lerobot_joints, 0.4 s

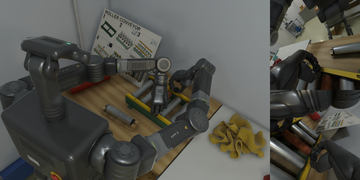R joints 75 20 -57 43 93 -80 -69, 621 -143 82, 0 0 -100, 11 99 0, 22, tips 16 29 124, 24 66 125, 6 66 125, -10 43 56, -22 42 51. L joints 82 -11 -83 40 113 -96 -101, 446 -114 82, -1 0 -100, 89 45 -1, 24, tips 16 -27 124, 24 -66 126, 6 -65 125, -10 -40 66, -22 -39 60. Torso joints 276. Base. Camera -247 -435 1026, 58 36 -73, 54 -84 1
{"right_j1.pos": 74.8, "right_j2.pos": 19.8, "right_j3.pos": -56.9, "right_j4.pos": 42.8, "right_j5.pos": 93.0, "right_j6.pos": -79.7, "right_j7.pos": -68.6, "right_grip.pos": 23, "right_thumb_x.pos": 15.8, "right_thumb_y.pos": 29.1, "right_thumb_z.pos": 124.0, "right_index_x.pos": 24.0, "right_index_y.pos": 65.6, "right_index_z.pos": 125.3, "right_middle_x.pos": 6.0, "right_middle_y.pos": 66.1, "right_middle_z.pos": 125.4, "right_ring_x.pos": -10.3, "right_ring_y.pos": 43.1, "right_ring_z.pos": 55.6, "right_little_x.pos": -22.0, "right_little_y.pos": 42.1, "right_little_z.pos": 50.7, "left_j1.pos": 82.0, "left_j2.pos": -10.7, "left_j3.pos": -83.0, "left_j4.pos": 40.3, "left_j5.pos": 112.6, "left_j6.pos": -95.5, "left_j7.pos": -101.3, "left_grip.pos": 25, "left_thumb_x.pos": 15.7, "left_thumb_y.pos": -26.8, "left_thumb_z.pos": 124.4, "left_index_x.pos": 24.1, "left_index_y.pos": -65.9, "left_index_z.pos": 125.6, "left_middle_x.pos": 6.1, "left_middle_y.pos": -65.1, "left_middle_z.pos": 125.2, "left_ring_x.pos": -9.8, "left_ring_y.pos": -40.0, "left_ring_z.pos": 66.1, "left_little_x.pos": -21.5, "left_little_y.pos": -39.2, "left_little_z.pos": 59.8, "t1.pos": 276.2, "forward.pos": 0.0, "left.pos": 0.0, "turn_left.pos": 0.0}

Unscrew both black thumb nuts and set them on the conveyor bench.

{"right_j1.pos": 69.2, "right_j2.pos": 29.9, "right_j3.pos": -59.1, "right_j4.pos": 67.6, "right_j5.pos": 78.6, "right_j6.pos": -63.9, "right_j7.pos": -25.0, "right_grip.pos": 29, "right_thumb_x.pos": 16.0, "right_thumb_y.pos": 25.3, "right_thumb_z.pos": 124.0, "right_index_x.pos": 23.5, "right_index_y.pos": 69.3, "right_index_z.pos": 125.5, "right_middle_x.pos": 5.9, "right_middle_y.pos": 69.3, "right_middle_z.pos": 125.4, "right_ring_x.pos": -10.1, "right_ring_y.pos": 42.6, "right_ring_z.pos": 55.7, "right_little_x.pos": -21.4, "right_little_y.pos": 41.6, "right_little_z.pos": 51.1, "left_j1.pos": 80.5, "left_j2.pos": 3.4, "left_j3.pos": -83.5, "left_j4.pos": 64.6, "left_j5.pos": 109.9, "left_j6.pos": -73.0, "left_j7.pos": -66.9, "left_grip.pos": 6, "left_thumb_x.pos": 17.8, "left_thumb_y.pos": -56.7, "left_thumb_z.pos": 113.1, "left_index_x.pos": 21.1, "left_index_y.pos": -49.7, "left_index_z.pos": 120.3, "left_middle_x.pos": 5.2, "left_middle_y.pos": -51.5, "left_middle_z.pos": 118.8, "left_ring_x.pos": -9.8, "left_ring_y.pos": -40.0, "left_ring_z.pos": 61.1, "left_little_x.pos": -20.5, "left_little_y.pos": -39.7, "left_little_z.pos": 56.0, "t1.pos": 275.7, "forward.pos": 0.1, "left.pos": 0.0, "turn_left.pos": 0.0}
